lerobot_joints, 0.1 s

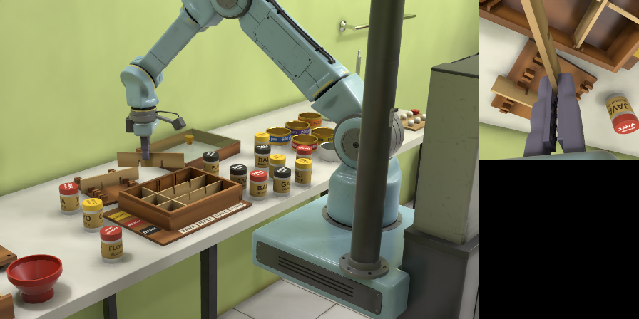R joints -8 46 6 91 -20 53 -35, 606 122 885, -3 0 -100, -61 79 2, 3. Torso joints 517. Base. Camera -591 1124 1453, 62 -70 -35, -74 -67 1
{"j1.pos": -8.4, "j2.pos": 45.5, "j3.pos": 6.3, "j4.pos": 91.3, "j5.pos": -19.6, "j6.pos": 52.9, "j7.pos": -34.6, "grip.pos": 4, "t1.pos": 517.1, "forward.pos": 0.0, "left.pos": 0.0, "turn_left.pos": 0.0}

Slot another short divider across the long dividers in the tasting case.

{"j1.pos": -9.5, "j2.pos": 43.3, "j3.pos": 4.0, "j4.pos": 96.0, "j5.pos": -16.4, "j6.pos": 50.3, "j7.pos": -26.4, "grip.pos": 0, "t1.pos": 517.2, "forward.pos": 0.0, "left.pos": 0.0, "turn_left.pos": 0.0}
